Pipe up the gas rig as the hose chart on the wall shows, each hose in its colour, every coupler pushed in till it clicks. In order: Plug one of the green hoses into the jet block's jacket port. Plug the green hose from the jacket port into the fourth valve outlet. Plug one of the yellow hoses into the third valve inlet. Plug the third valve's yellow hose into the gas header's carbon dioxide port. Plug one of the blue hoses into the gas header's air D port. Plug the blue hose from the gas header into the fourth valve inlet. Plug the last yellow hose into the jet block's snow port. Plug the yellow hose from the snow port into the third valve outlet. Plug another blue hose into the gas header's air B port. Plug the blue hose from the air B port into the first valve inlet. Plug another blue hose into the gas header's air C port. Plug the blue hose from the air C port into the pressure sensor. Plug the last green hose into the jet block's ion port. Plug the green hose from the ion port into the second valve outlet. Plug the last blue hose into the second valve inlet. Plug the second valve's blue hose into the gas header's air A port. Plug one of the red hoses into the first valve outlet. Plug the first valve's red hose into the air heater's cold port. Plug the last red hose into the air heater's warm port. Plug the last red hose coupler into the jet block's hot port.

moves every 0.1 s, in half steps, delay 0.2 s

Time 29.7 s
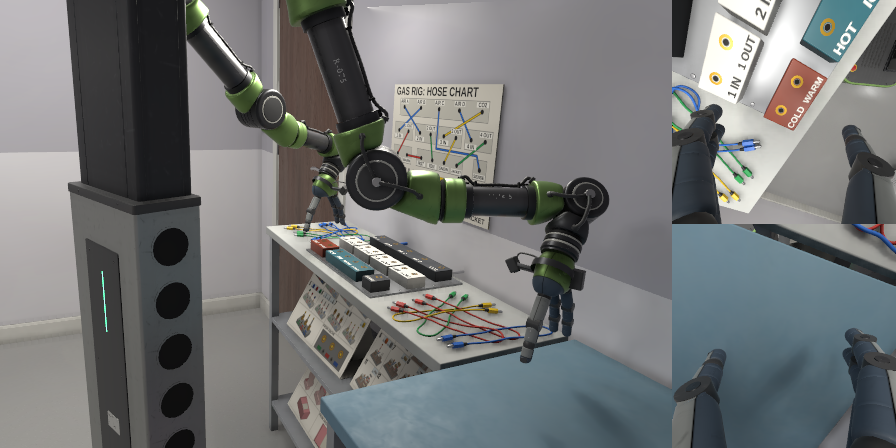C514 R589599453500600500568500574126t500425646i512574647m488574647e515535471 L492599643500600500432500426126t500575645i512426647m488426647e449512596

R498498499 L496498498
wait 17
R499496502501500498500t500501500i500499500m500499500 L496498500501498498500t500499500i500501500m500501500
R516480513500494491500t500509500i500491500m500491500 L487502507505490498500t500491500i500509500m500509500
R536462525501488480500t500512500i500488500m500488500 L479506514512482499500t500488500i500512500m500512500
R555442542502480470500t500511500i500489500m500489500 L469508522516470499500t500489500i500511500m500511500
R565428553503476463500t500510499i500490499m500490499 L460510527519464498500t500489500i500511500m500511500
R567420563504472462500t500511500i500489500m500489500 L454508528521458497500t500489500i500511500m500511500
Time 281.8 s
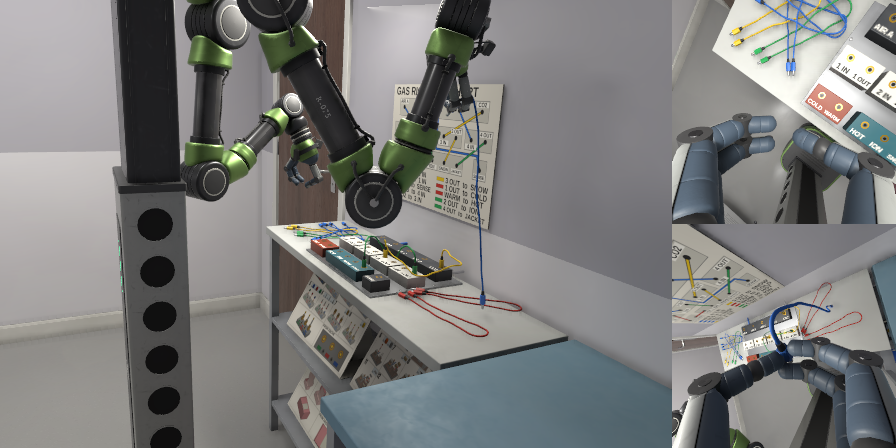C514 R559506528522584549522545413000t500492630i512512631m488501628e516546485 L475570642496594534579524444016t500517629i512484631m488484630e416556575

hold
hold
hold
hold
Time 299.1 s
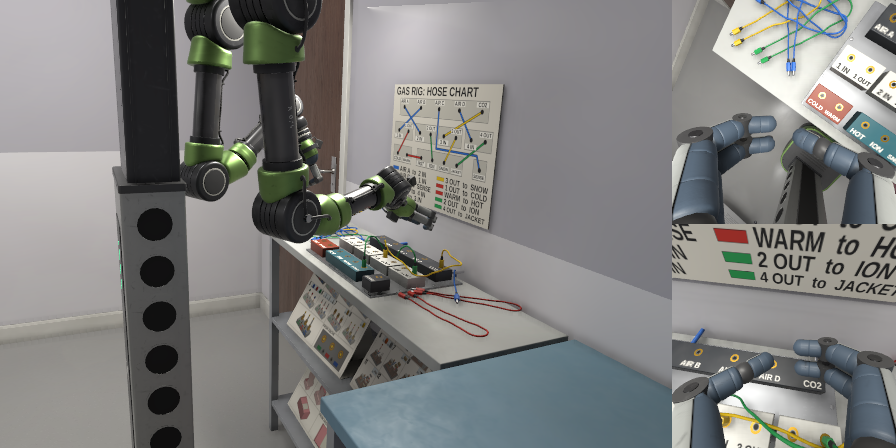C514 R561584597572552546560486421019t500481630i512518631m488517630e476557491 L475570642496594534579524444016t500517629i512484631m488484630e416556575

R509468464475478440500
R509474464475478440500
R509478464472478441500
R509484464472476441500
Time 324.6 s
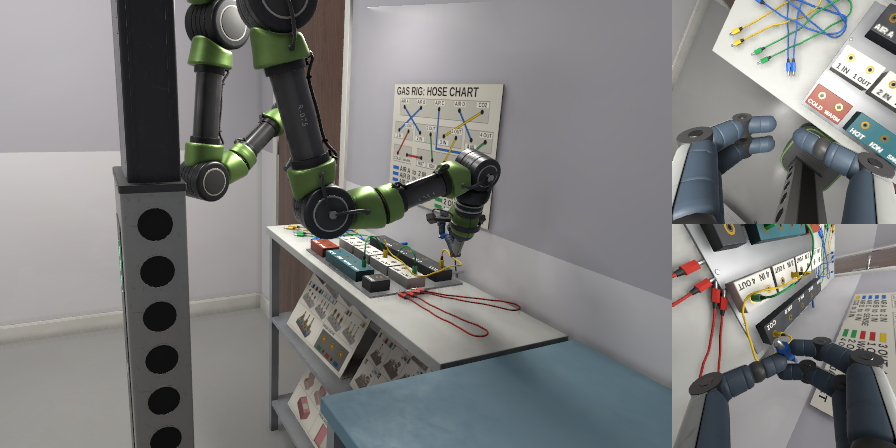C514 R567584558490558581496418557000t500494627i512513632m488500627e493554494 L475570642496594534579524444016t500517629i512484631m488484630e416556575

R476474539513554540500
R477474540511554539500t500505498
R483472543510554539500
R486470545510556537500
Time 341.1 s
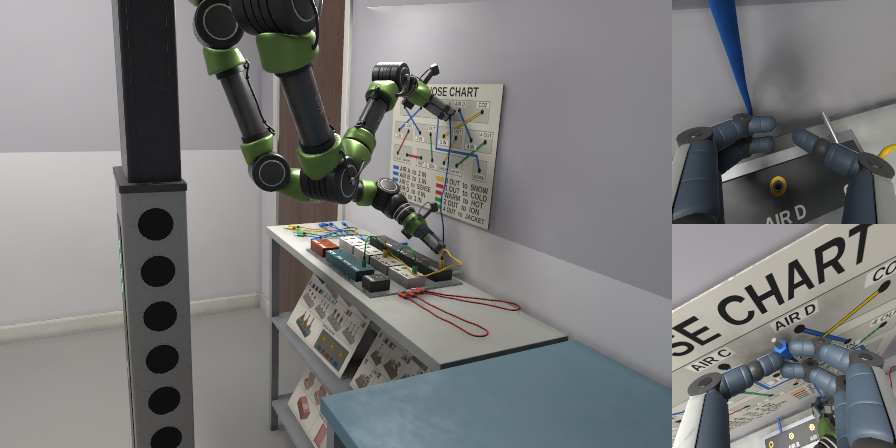C514 R575512615584547527516527405000t500492629i512513632m488502629e495545526 L578608607574567506508500400016t500517629i512484631m488484630e454552595

R496498498
R496496498
R496492498
R499490497
hold
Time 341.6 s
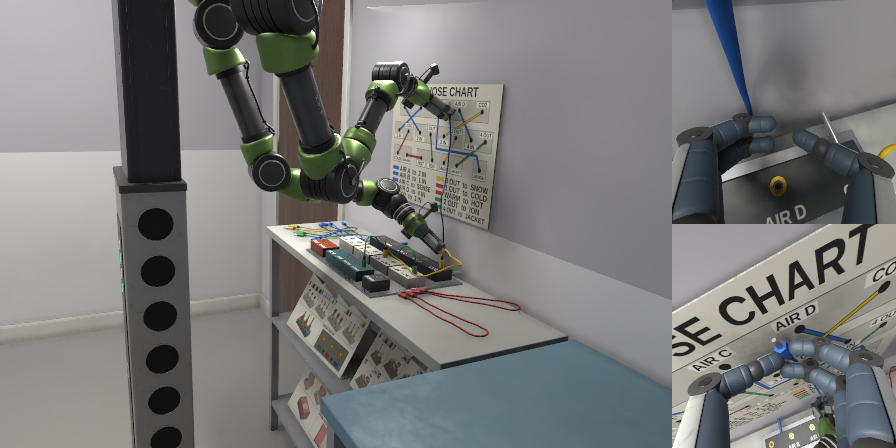C514 R575512615584547527516527405000t500492629i512513632m488502629e495545526 L578608607574567506508500400016t500517629i512484631m488484630e454552595

R499494497
hold
hold
hold
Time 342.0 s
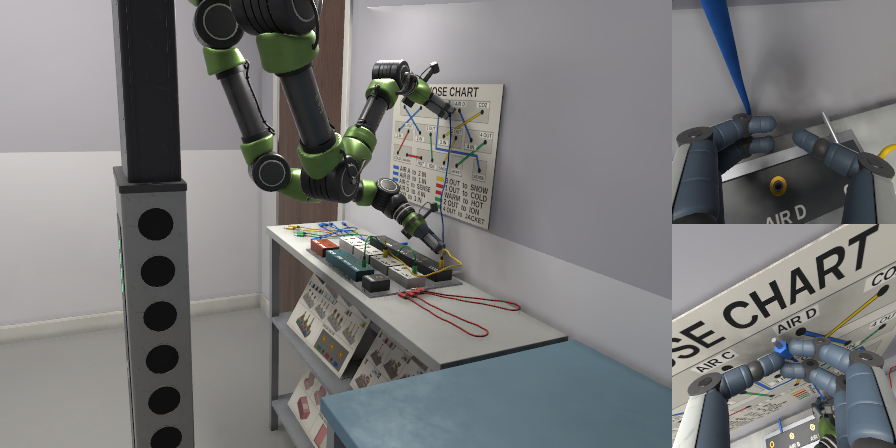C514 R575511615584547527516527405000t500492629i512513632m488502629e496544526 L578608607574567506508500400016t500517629i512484631m488484630e454552595

R496494498
R496490498
hold
hold
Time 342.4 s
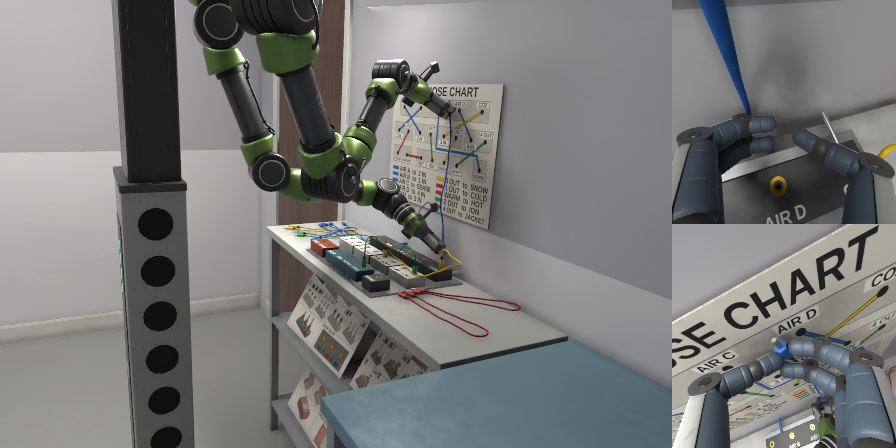C514 R575510615584547527516527405000t500492629i512513632m488502629e496544526 L578608607574567506508500400016t500517629i512484631m488484630e454552595

hold
R499498497
hold
hold
R499494497
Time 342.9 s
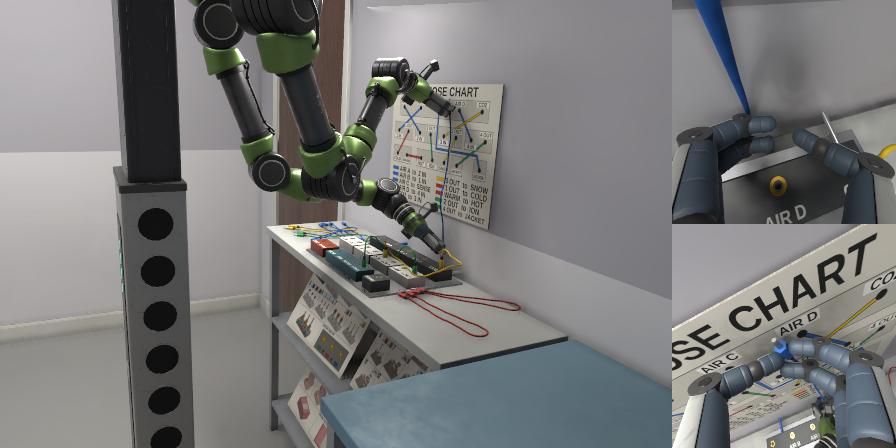C514 R575510615584547527516527405000t500492629i512513632m488502629e496544527 L578608607574567506508500400016t500517629i512484631m488484630e454552595

R497490496
hold
hold
R498496499
hold
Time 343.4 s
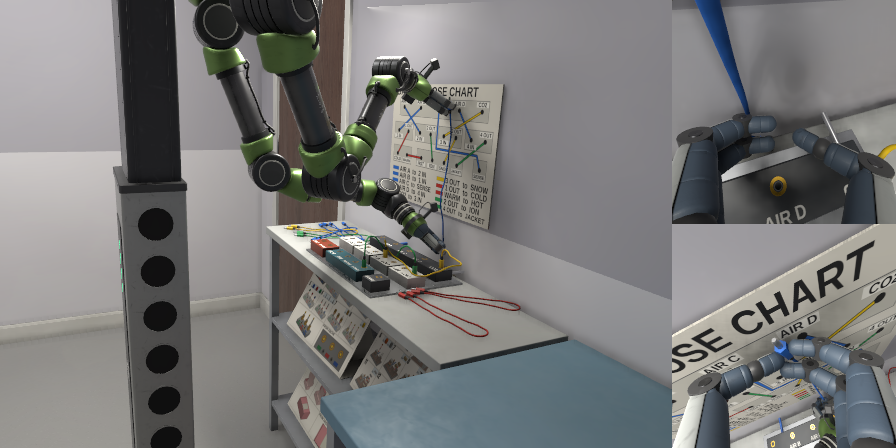C514 R575509615584547527516527405000t500492629i512513632m488502629e496544527 L578608607574567506508500400016t500517629i512484631m488484630e454552595

hold
hold
R497494496
R497490496
hold
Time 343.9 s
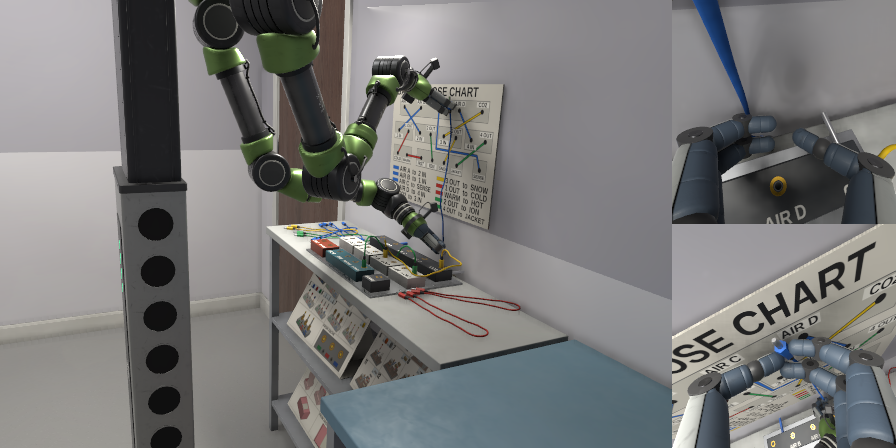C514 R575508615584547527516527405000t500492629i512513632m488502629e496544527 L578608607574567506508500400016t500517629i512484631m488484630e454552595

hold
hold
hold
R498494499
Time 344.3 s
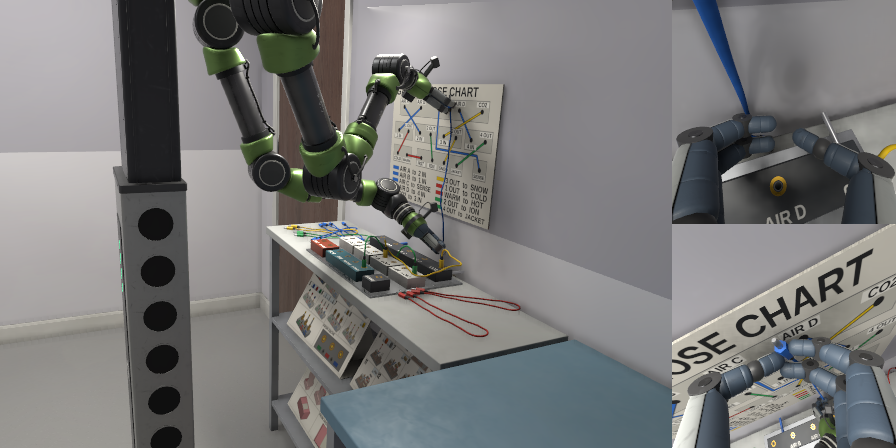C514 R575507615584547527516527405000t500492629i512513632m488502629e497543528 L578608607574567506508500400016t500517629i512484631m488484630e454552595

R498490499
hold
hold
R497496496
hold
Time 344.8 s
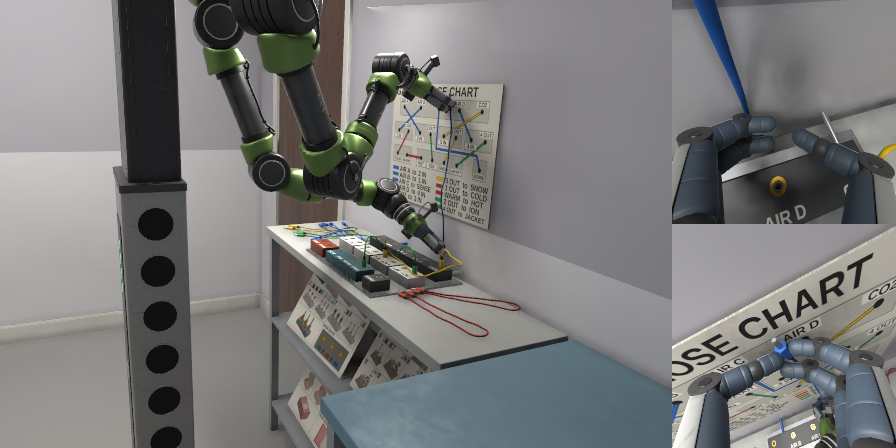C514 R575507615584547527516527405000t500492629i512513632m488502629e497543528 L578608607574567506508500400016t500517629i512484631m488484630e454552595

hold
hold
R499494497
R499490497
hold
